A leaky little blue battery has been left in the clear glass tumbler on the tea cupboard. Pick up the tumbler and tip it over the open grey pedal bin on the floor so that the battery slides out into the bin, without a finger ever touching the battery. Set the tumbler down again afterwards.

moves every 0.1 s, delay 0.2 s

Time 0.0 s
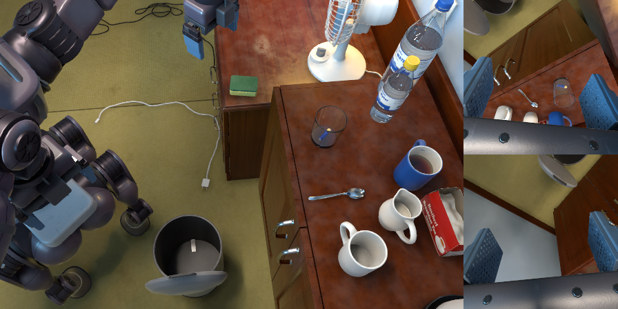C561 R431641306500600500563500577094e399611227 L489642396499600500563500578094e455616472

hold
L502502500498496502500
L504504500495491506500
L507507500492484509500e499510503
L510509499489479512500e498512504
L512511498487477514500
L513511499487476514500e494509506
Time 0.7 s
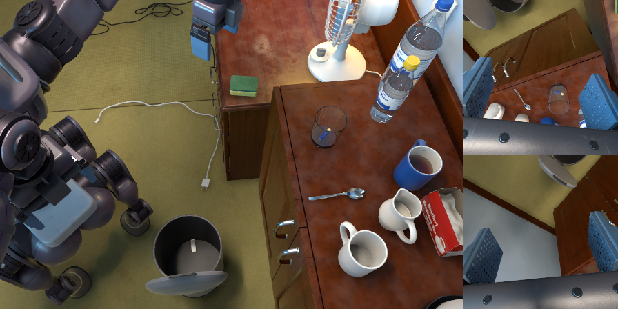C561 R431641306500600500563500577094e399611227 L492645396488599488544516588094e454619473

L514511499487476513500e496513505
L516512498487476513500e495511505
L517513497488475514500e494508505
L518513497488475513500e494506504
L519512498488475513500e494505504
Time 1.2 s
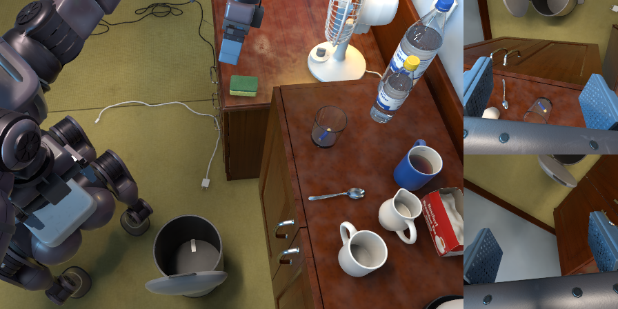C561 R431642306500600500563500577094e399611227 L500652395477587458496543590094e451624476

L521513499488475513500e495505504
L523514498488475513500e497505503
L524515498489475512500e498505502
L525516498489475513500e500509501
L527516498489475513500e501516501
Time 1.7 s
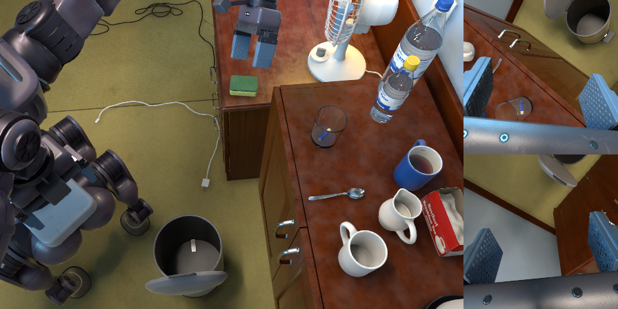C561 R431641306500600500563500577094e399611227 L511659394484570431447553566094e449626477

L529516498489475513500e503516500
L530516498490474513500e504513499
L532516497490475514500e505519499
L534518497490475514500e508529497
L537520497490475515500e511535494
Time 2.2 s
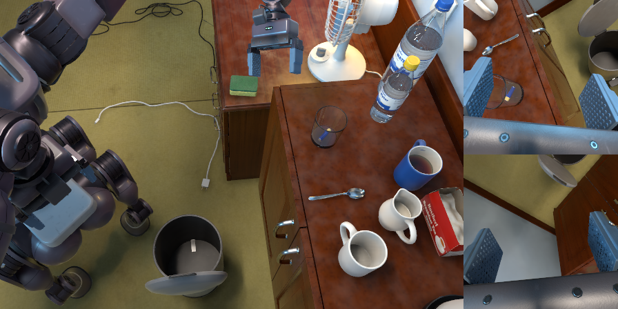C561 R431641306500600500563500577094e399611227 L526668393504554416413544523094e451635477

L538520497490476516500e512534492
Re501502500 L541521496489476516500e515530489
L544522496489477516500e517527486
L541520497489480515500e517527485
L535518497490485513500e516522485
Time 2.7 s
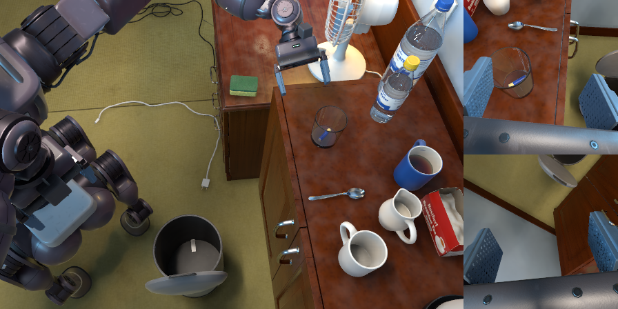C561 R431641306500600500563500577094e399611227 L547679391528542413404516477094e459651472

L523512498494490509500e512513489
L510505500e504504496
Le502499499
L500500500500500499500
hold
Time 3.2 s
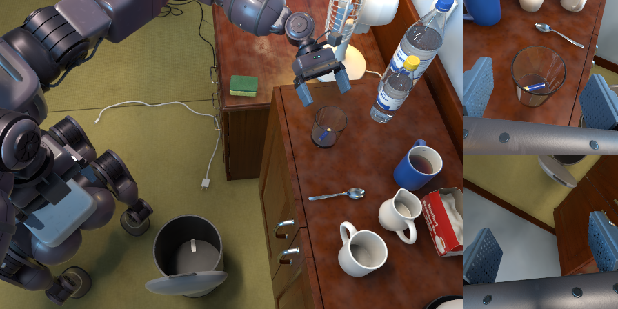C561 R431641306500600500563500577094e399611227 L557685390536538415408500461094e464657467

hold
L500509497
L501525494
L503538491
L505543488
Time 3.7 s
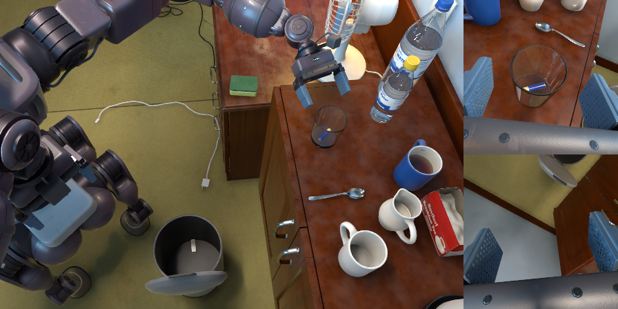C561 R431641306500600500563500577094e399611227 L557689388536537415408500461094e464660466

L505538486
L505530486
L505519489
L503511492
L502504495
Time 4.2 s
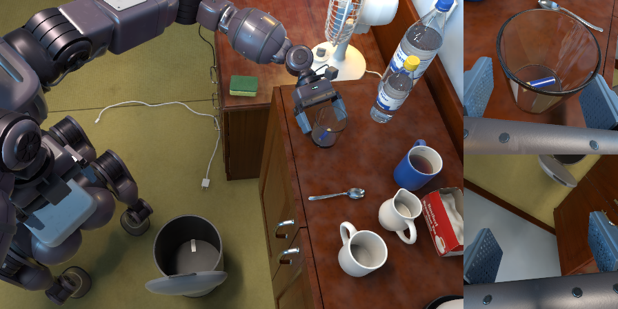C561 R431641306500600500563500577094e399611227 L560707381536537414408500462094e467673459

hold
hold
L500500501500500500460
L500500500500500500460
L500500500500500500460
L500500500
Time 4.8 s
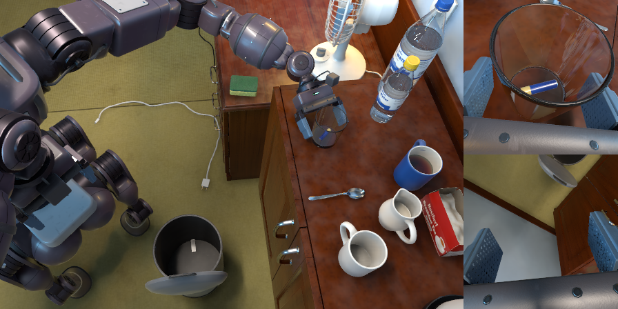C561 R431641306500600500563500577094e399611227 L560708380536537414408500462094e468673458

L500500500500500500460
L500500500500500500490
L500500500500500500490
L500500500500500500490
hold
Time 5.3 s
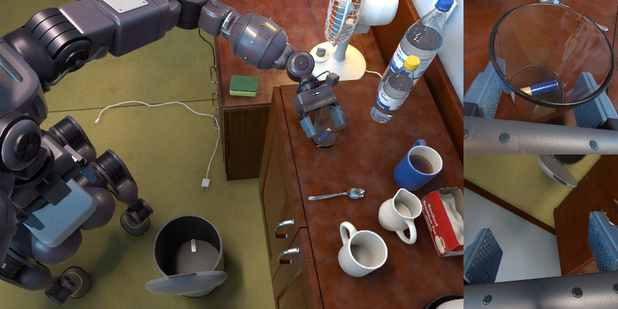C561 R431641306500600500563500577094e399611227 L560708380536537414408500462074e468673458

hold
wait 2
L500494500
L500487500501500499500
L501479500508500492500
L500477500516500484500
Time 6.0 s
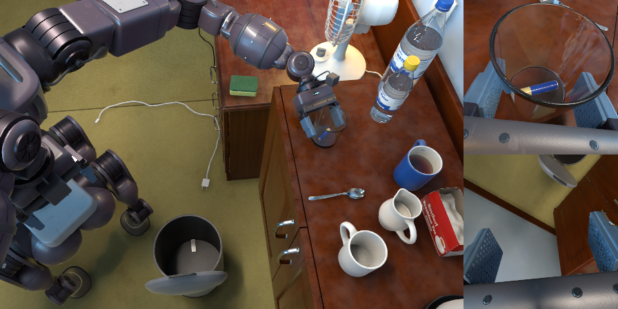C561 R431641306500600500563500577094e399611227 L561707380536538415408500461074e468672459

L500479500520500480500e506449510
L501485500520500480500e508447505
L501492500513500487500
hold
hold
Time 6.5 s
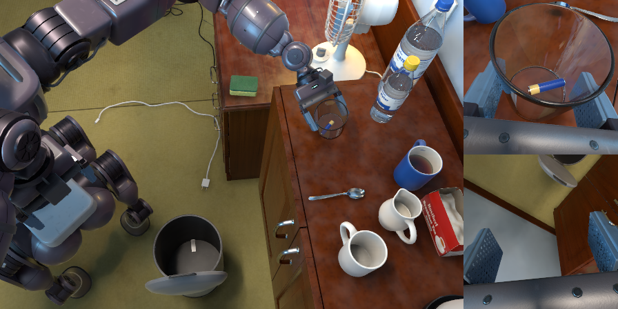C561 R431641306500600500563500577094e399612227 L561697381549549428413537467074e471649463

hold
L489497493500503500500
L476495485500507499500
L462494477501511499500
L454496473502514498500
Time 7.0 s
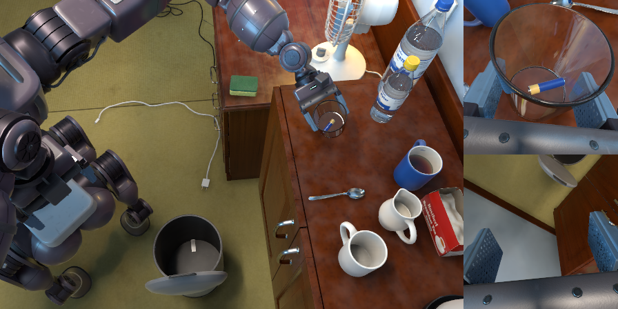C561 R431641306500600500563500577094e399612227 L558697379547550427413539470074e470648464

L450500470502517496500
L450506471503518495500
L451514472503519494500e499508500
L453521474504519493500e500515498
L456528476503519491500e499526497
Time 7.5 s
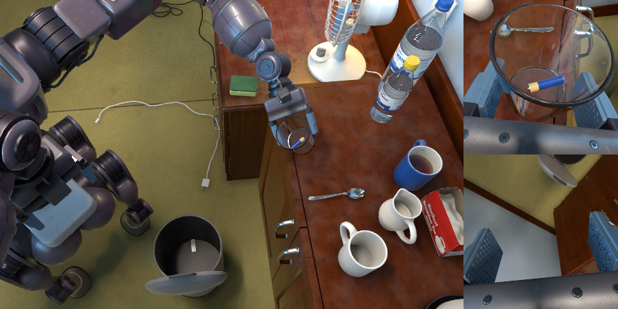C561 R431641306500600500563500577094e399612227 L535697365529550419411546496074e468648466

L460533478503520490500
L464539480502519490500
L468543482502518491500
L471546484501517491500
L473546485501516491500
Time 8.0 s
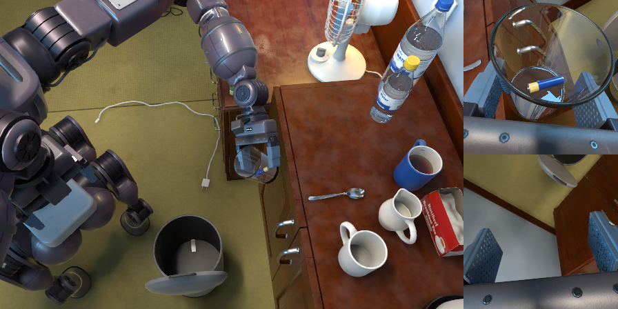C561 R431642306500600500563500577094e399612227 L513714352509552415424559528074e467666462

L475548486500514492500
L477549487500513493500
L479550487499511493500
L480549487499510492500
L481550487499509492500
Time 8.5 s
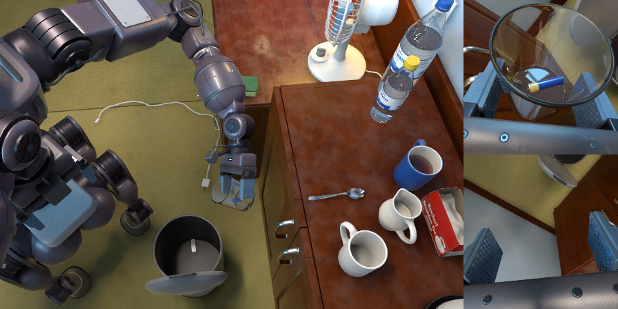C561 R431641306500600500563500577094e399611227 L498742343492552415446570547074e461691454

L482550487498509491500
L482551487498508490500e482534476
L482551487497508489500e480532475
L483550486496508487500
L482550486495507485500
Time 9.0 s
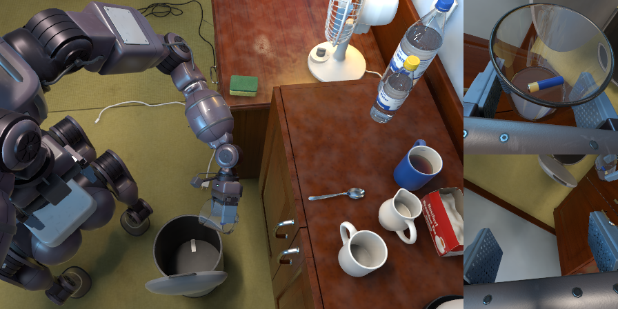C561 R431641306500600500563500577094e399611227 L489766336487550415465578551074e451710441

L485545487494507482500
L487539488493507480500
L490530490490507477500
L491522493488508474500
L495511496486509472500
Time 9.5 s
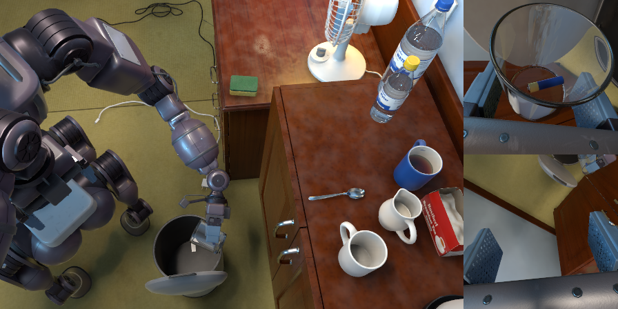C561 R431641306500600500563500577094e399611227 L481790328489543410498590544074e435726425

L499502498484509471500
L500497500483510471500
L499496500483510473500
L499497499484508477500
L499498499487506482500
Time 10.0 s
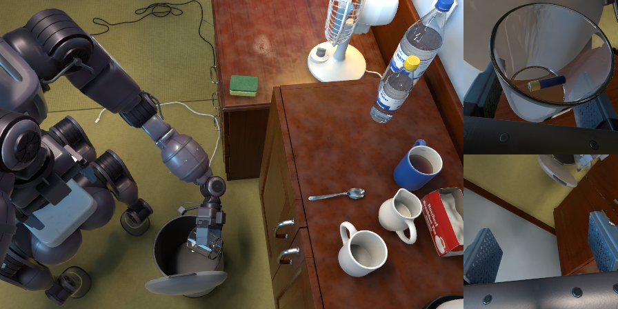C561 R431641306500600500563500577094e399611227 L479793326491520402549586513074e427732412

L500498499493503490500
hold
hold
hold
hold
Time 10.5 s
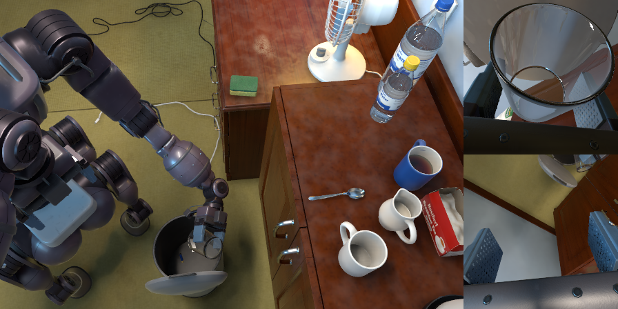C561 R431641306500600500563500577094e399611227 L479792326487507401566575497074e428732407

hold
L502496502503498505500
L506491505507496512500e497497522
L511480510511493518500e499492536
L515471514514491521500e503487545
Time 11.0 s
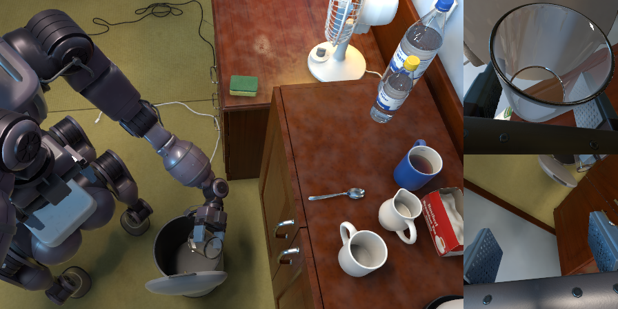C561 R431641306500600500563500577094e399611227 L479791327489510401562578501074e428732411

L518461516513490523500
L519458518512490525500
L520454518511490525500
L519451518510489525500
L518450517508489525500
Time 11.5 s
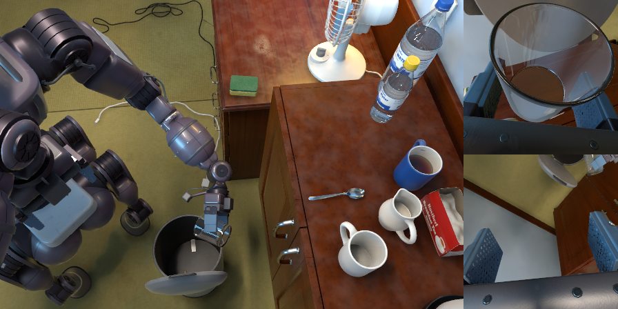C561 R431641306500600500563500577094e399612227 L488775335496532405524592530074e435721436

L518450516507488525500e540454536
L518450515506488526500
L518449514505488526500
L518449513504487525500
L518449514504486525500
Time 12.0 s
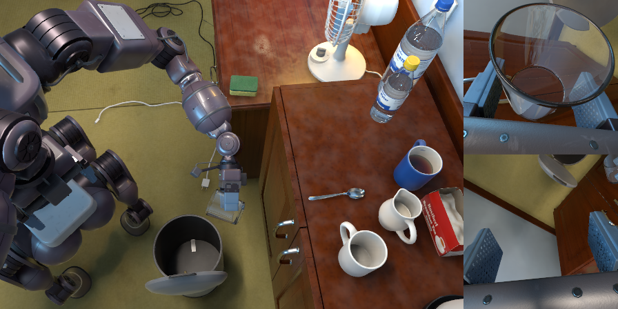C561 R431642306500600500563500577094e399612227 L498749344497545411474586544074e454696454

L520450514502486525500
L521450513500485525500
L523451514499484525500e513456510
L525452514498483524500e510457509
L529455515496482523500
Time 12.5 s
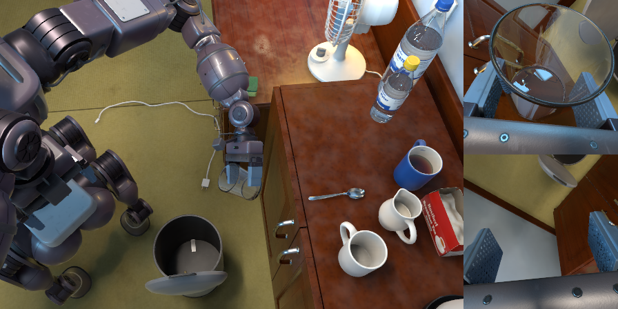C561 R431641306500600500563500577094e399612227 L509723352499548413429561535074e465670462

L533460517495481522500
L538466519493480521500
L542471520492480519500
L546480523491478517500e497505501
L550488525491477516500e497514499
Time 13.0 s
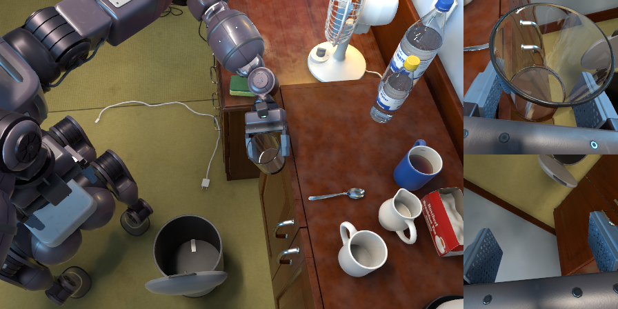C561 R431641306500600500563500577094e399612227 L526702361511543410404527502074e466658466

L551498526491477513500e498521496
L550504526492480510500
L543510523495487505500
L534514519
L523517513500499500500
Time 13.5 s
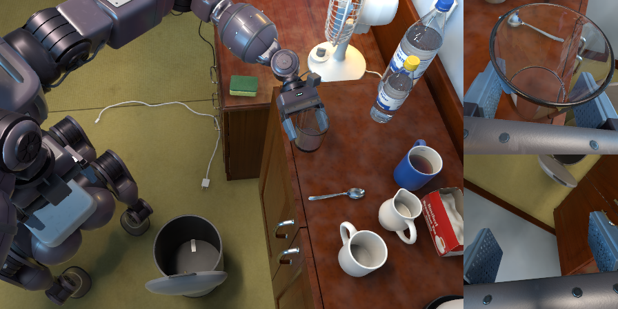C561 R431641306500600500563500577094e399612227 L552699375535535413407500463074e466667463

L514518508
L506515504
L502512501
L500507500
hold
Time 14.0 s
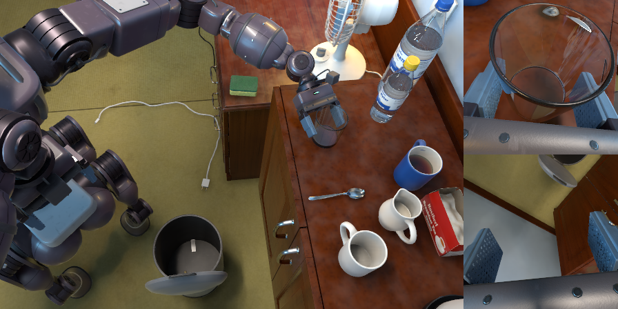C561 R431641306500600500563500577094e399611227 L561708379536534413408499461074e468674458

hold
hold
L499503501500500500520
hold
hold
hold
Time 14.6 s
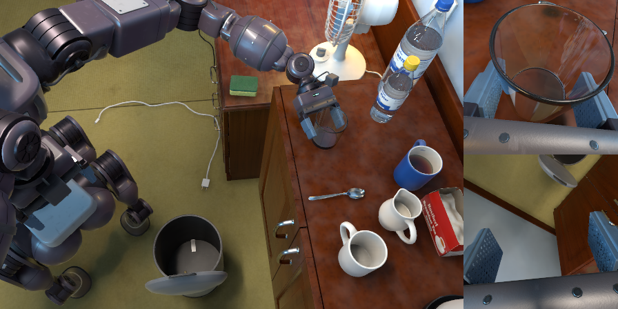C561 R431642306500600500563500577094e399612227 L561708379536534413408501461075e468675458

L499499501
L495498511
L490497524
L485493536e476500519
L482487542e473498521
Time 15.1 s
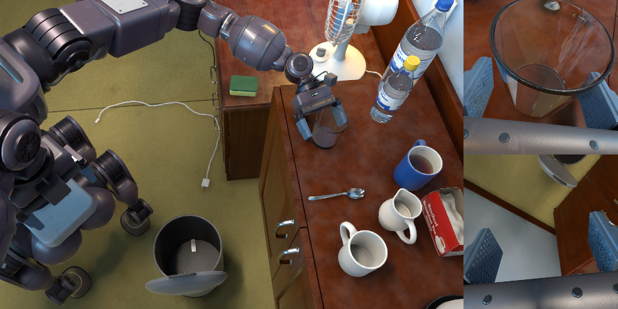C561 R431641306500600500563500577094e399612227 L559708383536534413408500461094e465674461

L482479543
L484472537
L489472526
L493477515
L497487507
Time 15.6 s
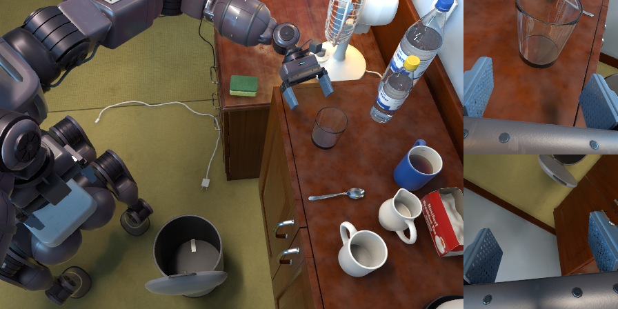C561 R431641306500600500563500577094e399611227 L550698403537534413408500461094e452669472

hold
hold
L501500500
hold
L500500500
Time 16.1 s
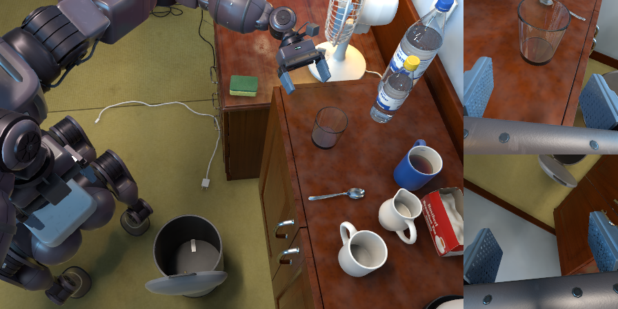C561 R431641306500600500563500577094e399611227 L549694406537534413408500461094e451667473

hold
hold
hold
hold
hold
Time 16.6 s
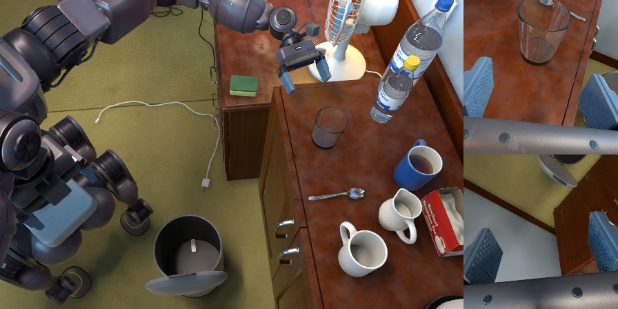C561 R431641306500600500563500577094e399611227 L549694406537534413408500461094e451667473

hold
hold
hold
hold
hold
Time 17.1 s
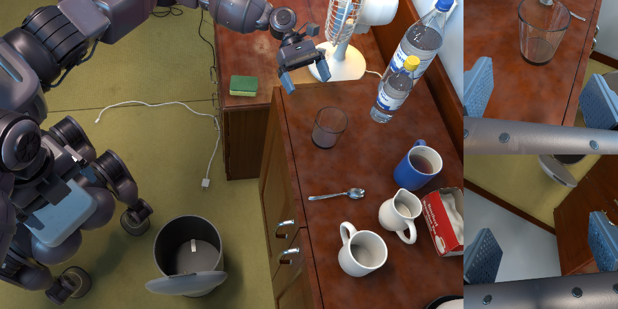C561 R431641306500600500563500577094e399611227 L549694406537534413408500461094e451667473

done
